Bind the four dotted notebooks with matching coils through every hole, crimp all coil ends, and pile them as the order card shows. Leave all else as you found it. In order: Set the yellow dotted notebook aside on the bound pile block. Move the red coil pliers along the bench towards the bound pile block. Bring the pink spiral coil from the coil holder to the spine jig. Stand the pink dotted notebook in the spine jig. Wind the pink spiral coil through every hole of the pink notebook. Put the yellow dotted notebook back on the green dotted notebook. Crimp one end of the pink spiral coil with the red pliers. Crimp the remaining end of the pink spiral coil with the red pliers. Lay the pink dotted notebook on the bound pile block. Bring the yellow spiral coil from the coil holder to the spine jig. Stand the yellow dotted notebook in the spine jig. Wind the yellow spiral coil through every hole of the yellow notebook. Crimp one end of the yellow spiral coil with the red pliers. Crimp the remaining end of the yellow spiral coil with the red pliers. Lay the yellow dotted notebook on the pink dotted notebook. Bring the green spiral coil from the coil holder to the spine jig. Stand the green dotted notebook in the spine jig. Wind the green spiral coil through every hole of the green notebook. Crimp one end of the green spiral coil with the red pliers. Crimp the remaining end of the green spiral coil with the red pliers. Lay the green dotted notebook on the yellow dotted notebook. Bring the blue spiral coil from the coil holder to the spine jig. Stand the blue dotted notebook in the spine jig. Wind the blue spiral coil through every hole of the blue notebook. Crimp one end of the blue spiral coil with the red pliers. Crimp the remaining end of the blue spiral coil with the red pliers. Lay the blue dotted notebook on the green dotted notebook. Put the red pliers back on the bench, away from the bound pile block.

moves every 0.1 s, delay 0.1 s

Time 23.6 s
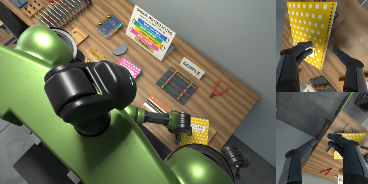C570 R611795267500600500400500510029t500476645i512523647m488523647e511737242 L562823309546588495412547510051t500535645i512467646m488467647e471736317

hold
hold
hold
R499497505505506501500t500491500i500509500m500509500 L498485500
R500496511511512501500t500483500i500517500m500517500 L495470502500501500500t500496500i500504500m500504500
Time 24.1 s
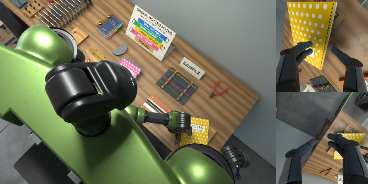C570 R611795267500600500401500510029t500476645i512523647m488523647e511737242 L562823309546588495412547510050t500534646i512467646m488467647e470736317

R501493517518519502500t500476500i500524500m500524500 L488458512501505500500t500495500i500510500m500505500
R501492521522524502500t500480500i500521500m500521500 L479455524503509501500t500495500i500505500m500505500
R501491523524527503500t500487500 L471458537504512501500t500495500i500505500m500505500
R501491525525528504500 L467461544505514502500t500494500i500503500m500505500
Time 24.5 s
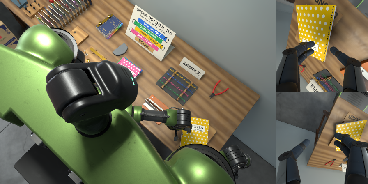C570 R612793274500598520405494531076t500453646i512546647m488546647e512737243 L558810313546589493413546516040t500530646i512474646m488472647e461738319

R502492526525528505500 L464465548506515502500t500497499i500502499m500502499
R502492526525527505500 L464465549507515502500t500491497i500507498m500507498
R502492526525527506500 L463466548508515502500t500497499i500502500m500502500
R501491527525527507500 L463465547508514503500t500493498i500505499m500506499
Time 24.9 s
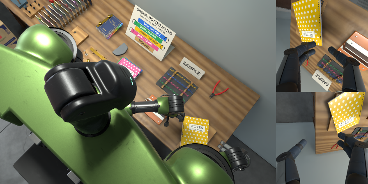C570 R613790283506588547420476555083t500449646i512550647m488550647e512738243 L547797329543590491416543534028t500523644i512478645m488477646e450739320

R501491528524528509500 L463465547508514503500t500503501i500498501m500498501
R501491529524528510500 L463464547508513504500m500499501
R501491529523528511500 L464464547508513504500t500504502m500498501
R501491530523527512500 L463464546508513504500
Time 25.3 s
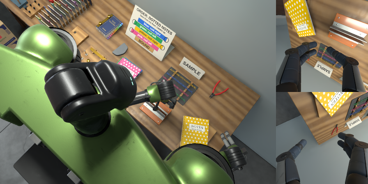C570 R614787293516573566444452567083t500449646i512550647m488550647e512738243 L535786344538592492422537550029t500523645i512478646m488477647e443739319

R502491531523527513500 L464464546508513504500
R502491532523527513500 L463464546508513504500
R502490533522527515500 L464463546509512505500
R502489534521527516500 L464463546509512505500
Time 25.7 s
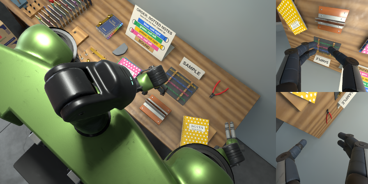C570 R615784304529558576474428564084t500449646i512550647m488550647e514738242 L523774360533594494429529564030t500524646i512477646m488477647e440739317

R502489534520527517500 L464463545509512505500
R502489535520526518500 L464463545508512506500
R502489536519526519500 L464462545508512506500
R502489536518526520500 L464462545508512506500
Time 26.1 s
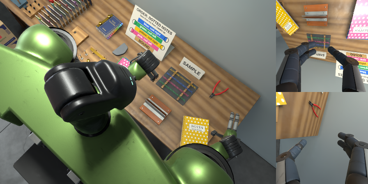C570 R616780316543547577508413548084t500449646i512550647m488550647e517738242 L511762375527596499437519576030t500524646i512477646m488477647e442739317

R503488537516526521500 L464462544508512506500
R503488537515526522500 L464462544508512507500
R503488537514526523500 L464462544507512507500
R502488537514526524500 L464461544507513508500
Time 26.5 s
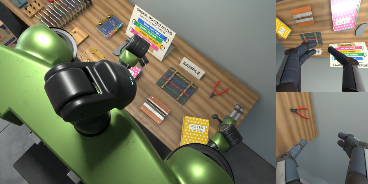C570 R617777329554545571541412524084t500449646i512550647m488550647e524739245 L499749390521598503448508585030t500524646i512477646m488477647e447739322

R502487538512526525500 L464461544507513508500
R503487538511526525500 L465461543507513508500
R503487538509525526500 L465461543507513508500
R504487537507525527500 L466462542506513508500
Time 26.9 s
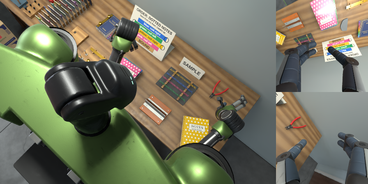C570 R619773341561553560568427496084t500449646i512550647m488550647e533739252 L487736405513599508461498592030t500524646i512477646m488477647e452738331

R504487536505525528500 L469467537505512508500
R504486536504525528500 L475473529504510507500
R504487535502525528500 L484483518
R504487534500524528500
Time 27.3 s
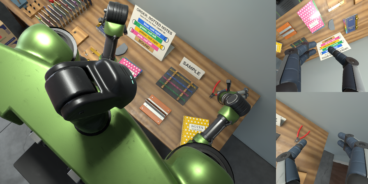C570 R620769354557568546582452470084t500449646i512550647m488550647e544737264 L477726418506599512474490596030t500524646i512477646m488477647e455736342

R504487533497523529500
R504487531494522529500
R505488529491522529500
R505489528488521529500
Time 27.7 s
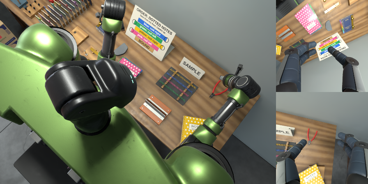C570 R621766365541586529583478449084t500449646i512550647m488550647e557729279 L476724419505599513476489596030t500524646i512477646m488477647e455736343

R505490528487520529500
R505490527487519529500
R504491522488516525500
R503492517490513520500
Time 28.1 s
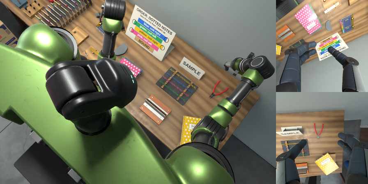C570 R622763374514599508573495432084t500449646i512550647m488550647e571715295 L476724419505599513476489596030t500524646i512477646m488477647e455736342

R501495509494508513500
hold
hold
hold
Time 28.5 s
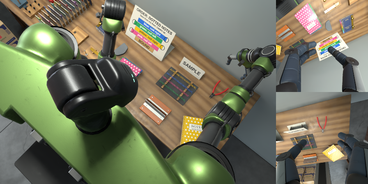C570 R623762377499600500567500426084t500449646i512550647m488550647e576708300 L476724419505599513476489596030t500524646i512477646m488477647e455736342

hold
hold
hold
hold
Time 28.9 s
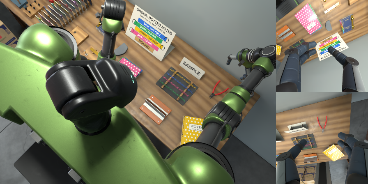C570 R623762377499600500567501426084t500449646i512550647m488550647e576708300 L476724419505599513476489596030t500524646i512477646m488477647e455736342

L500499498
L500499498
R499499499
hold
hold
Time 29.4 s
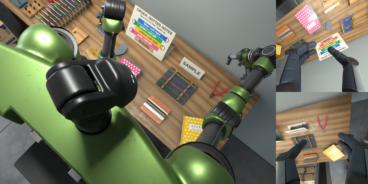C570 R623762377499600500567501426084t500449646i512550647m488550647e576708300 L476724419505599513476489596030t500524646i512477646m488477647e455736342

hold
R499502499 L499502499
R499506499e501505502 L499507499e501507501
R499512498e501512502 L499513499e501514501
R499519498e501520502 L500519499e501521502
R500524499e501522502 L500524499e501524500
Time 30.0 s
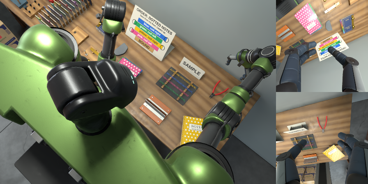C570 R623765377500600500567501426084t500449646i512550647m488550647e576711300 L476727419505599513476489596030t500524646i512477646m488477647e455739342

R500530499e501523502 L500530499e499527497
R500531499e501524502 L499531499e499528496
R499529499e501525502 L499529498e499527498
R499526499e501525502 L499526498e500527500
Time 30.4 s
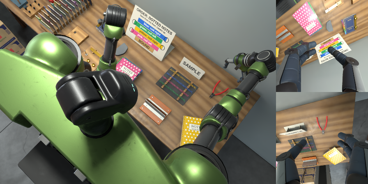C570 R623775377500600500567500426084t500449646i512550647m488550647e576720300 L476737419505599513476489596030t500524646i512477646m488477647e454748341

R499525499e501525502 L499525499e501527501
R499526499e501525502 L500526499e501527501
R499527499e501525502 L500527499e500527500
R499526499e501525501 L500526499e501527501
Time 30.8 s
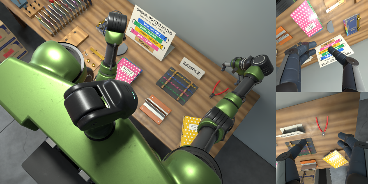C570 R623784377500600500567501426084t500449646i512550647m488550647e576729300 L476746419505599513476489596030t500524646i512477646m488477647e454758341

R499526498e501525501 L499527499e500527500
R499525498e501525501 L499525499e501526501
R500524498e501524501 L499524499e501526501
R500524499e501524502 L499525499e501526501
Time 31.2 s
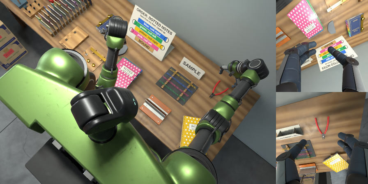C570 R623793377499600500567501426084t500449646i512550647m488550647e576738300 L476755419505599513476489596030t500524646i512477646m488477647e454766341

R500525499e501524502 L499526499e501526501
R499526499e501524502 L500526499e500527500
R499526499e501524502 L500525499e501526501
R499524499e501524502 L500524499e501526501
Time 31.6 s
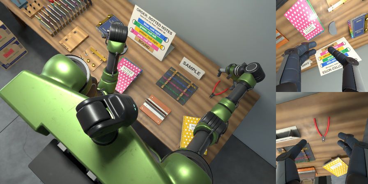C570 R623802377500600500567501426084t500449646i512550647m488550647e576747300 L476764419505599513476489596030t500524646i512477646m488477647e454775341

R499524499e501524502 L499525499e501526501
R499525499e501524502 L499525499e500526501
R499525499e501524502 L499525499e501526501
R500524499e501524502 L500524499e501526501
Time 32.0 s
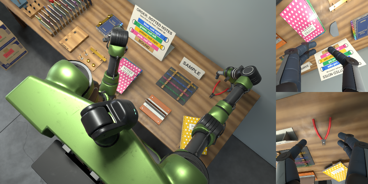C570 R623810377500600500567501426084t500449646i512550647m488550647e576755300 L476773419505599513476489596030t500524646i512477646m488477647e454784341

R500521499e501524502 L500522499e502525503
R500517499e501523502 L500517499e503523506
R499511499e501516501 L499511499e502516505
L499505499
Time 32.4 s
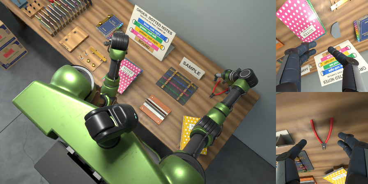C570 R623817377500600500567500426084t500449646i512550647m488550647e576763300 L476780419505599513476489596030t500524646i512477646m488477647e455792342

hold
hold
R498508497499500499500
R498516496
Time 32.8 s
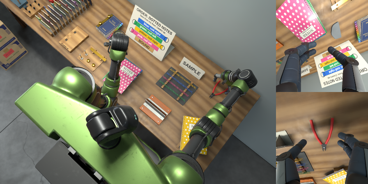C570 R623818377500600500567501426084t500449646i512550647m488550647e576764300 L476781419505599513476489596030t500524646i512477646m488477647e455792342

R497522495498500498500t500504500i500497500m500497500
R498522496t500502500i500498500m500498500
R498521497t500505500i500497500m500497500
R499519498t500499500i500499500m500499500
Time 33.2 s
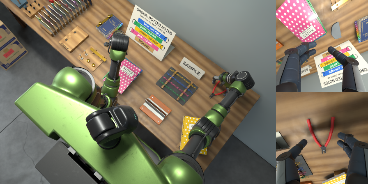C570 R622825376501600498567498426080t500451646i512548647m488548647e575765299 L476781419505599513476489596030t500524646i512477646m488477647e455792342

R499513498t500499500
hold
hold
hold
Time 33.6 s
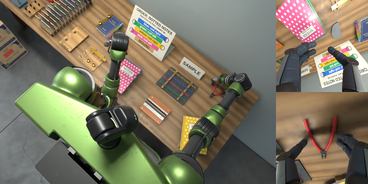C570 R622829376501600498567498426079t500451646i512548647m488548647e575765299 L476781419505599513476489596030t500524646i512477646m488477647e455792342

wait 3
R500500499
R500501499
R500502499
hold
R499499499
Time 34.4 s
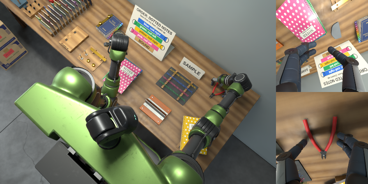C570 R622829376501600499567498426080t500451645i512548647m488548647e576765299 L476781419505599513476489596030t500524646i512477646m488477647e455792342

hold
hold
hold
hold
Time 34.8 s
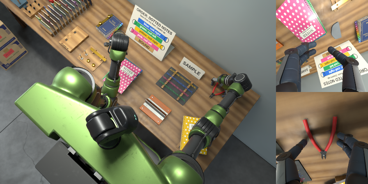C570 R622829376501600498567498426080t500451645i512548647m488548647e575765299 L476781419505599513476489596030t500524646i512477646m488477647e455792342

hold
Rt500503500i500498500m500498500
Rt500511500i500489500m500489500
Rt500512500i500488500m500488500
Rt500512500i500488500m500488500
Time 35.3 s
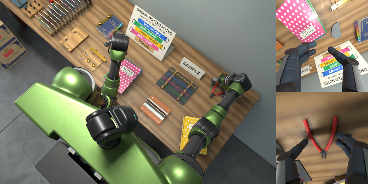C570 R622829376501600498567498426065t500458646i512540647m488540647e575765299 L476781419505599513476489596030t500524646i512477646m488477647e455792342

Rt500512500i500488500m500488500
Rt500505500i500496500m500488500
Rt500498500i500502500m500488500
Rm500488500
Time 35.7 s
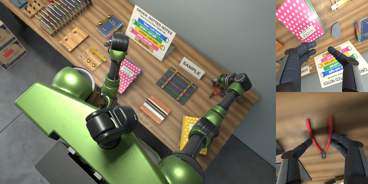C570 R622829376501600498567498426048t500465646i512534647m488528647e575765299 L476781419505599513476489596030t500524646i512477646m488477647e455792342

Rt500510498i500492498m500497498
Rt500523495i500483497m500494497
Rt500531490i500477494m500489495
Rt500521493i500484496m500486495
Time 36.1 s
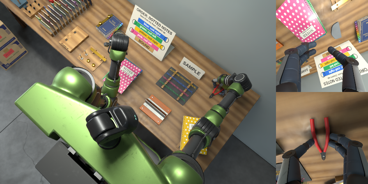C570 R622830376501600498567498426030t500477643i512525645m488524646e575765299 L476781419505599513476489596030t500524646i512477646m488477647e455792342

Rt500518494i500482495m500479493
hold
Rt500517495
Rt500518494m500481494
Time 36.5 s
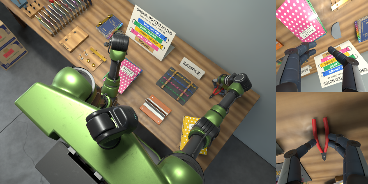C570 R622829376501600498567498426029t500476643i512523645m488522646e575765299 L476781419505599513476489596030t500524646i512477646m488477647e455792342

hold
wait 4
R500498499
hold
hold
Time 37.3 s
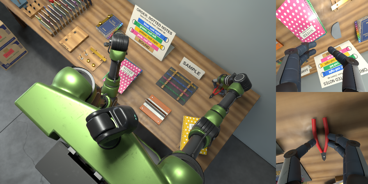C570 R622829376501600498567498426029t500476644i512523645m488522646e575765299 L476781419505599513476489596030t500524646i512477646m488477647e455792342

hold
R499487499
R499476499
R499465498501498498500
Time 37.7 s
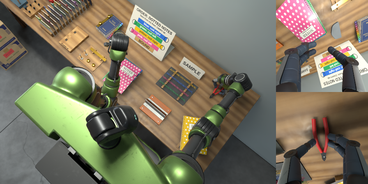C570 R622826376502600498567498426029t500476644i512523645m488522646e575765299 L476781419505599513476489596030t500524646i512477646m488477647e455792342

R499463497502495496500
R498470495504488490500
R497480494506481484500
R496490492507475479500
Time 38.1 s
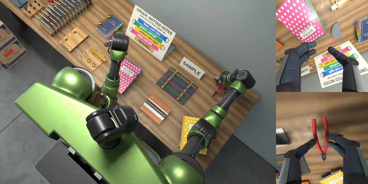C570 R622816375511599503574494434029t500476644i512523645m488522646e572769297 L476781419505599513476489596030t500524646i512477646m488477647e455792342

R496493491508473477500
R496494490509471477500
R496495490508471478500
R497495490507470479500
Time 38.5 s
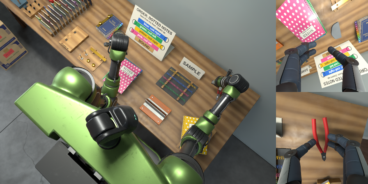C570 R622814373533592520588478459029t500476644i512523645m488522646e564778290 L476781419505599513476489596030t500524646i512477646m488477647e455792342

R497496490505469480500
R497496490503468480500
R497497490502467481500
R497497490501467481500
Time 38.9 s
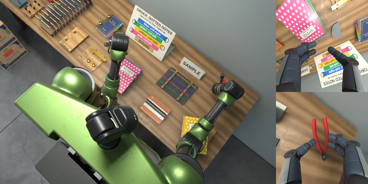C570 R621813370542582539590458491029t500476644i512523645m488522646e559783283 L476781419505599513476489596030t500524646i512477646m488477647e455792342

R497497490501467482500
R497498490500467482500
R497498490500467483500
R498498490500467483500
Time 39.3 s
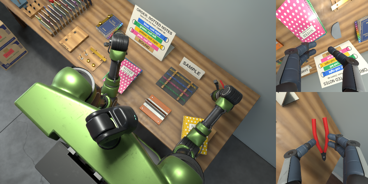C570 R620812367540573556577440523029t500476644i512523645m488522646e556786278 L476781419505599513476489596030t500524646i512477646m488477647e455792342

R498499490499466484500
R497499490499466484500
R497499491498466483500
R497500491498466483500t500519494i500483494
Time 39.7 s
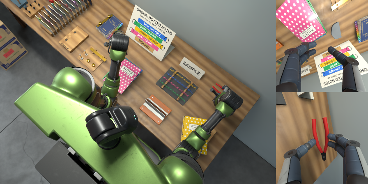C570 R619812365529567569550428549029t500476644i512523645m488522646e555788275 L476781419505599513476489596030t500524646i512477646m488477647e455792342

R498501491498466483500
R498501492498466484500
R498500492497466484500
R497500492496466484500
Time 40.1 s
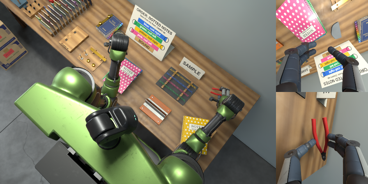C570 R618812362512564576513423563029t500475644i512522645m488522646e555788273 L476781419505599513476489596030t500524646i512477646m488477647e455792342

R497501492496466484500
R497501493496466485500
R497501493496466485500
R497501493495466484500
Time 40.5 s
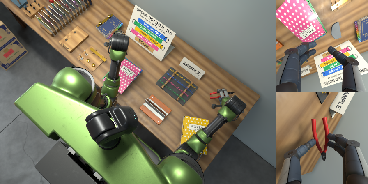C570 R617813360494567574474427564029t500475644i512522645m488521646e556788273 L476781419505599513476489596030t500524646i512477646m488477647e455792342

R497502493494466484500
R498502493494466484500
R498502494494466484500
R497502494493466484500
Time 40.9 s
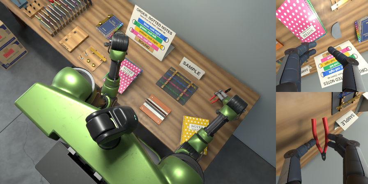C570 R616814358480574564439439551029t500475644i512522645m488521646e557787274 L476781419505599513476489596030t500524646i512477646m488477647e455792342

R497502494493467483500
R497501494492467483500
R497501495492467483500
R497501495491467484500
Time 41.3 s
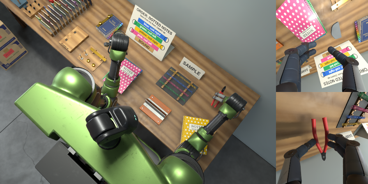C570 R615815356473584548413457526029t500475644i512522645m488521646e557787275 L476781419505599513476489596030t500524646i512477646m488477647e455792342

R497502495491468484500
R497502495491468483500
R496502495490468483500
R496502494489468482500
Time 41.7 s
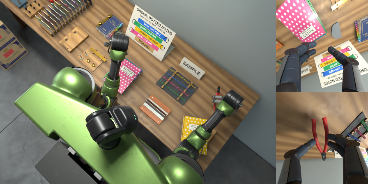C570 R615816354476593528403476494029t500475644i512522645m488521646e555787276 L476781419505599513476489596030t500524646i512477646m488477647e455792342

R496503494489468482500
R496503495489469482500
R496503495489470483500
R496502495490474485500
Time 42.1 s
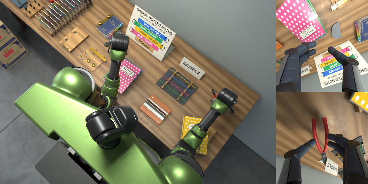C570 R614817352489599509408493461029t500475644i512522645m488521646e552788276 L476781419505599513476489596030t500524646i512477646m488477647e455792342

R497502496492479487500
R498501497495487492500t500519494i500483493m500484495
R499500498497493496500
hold
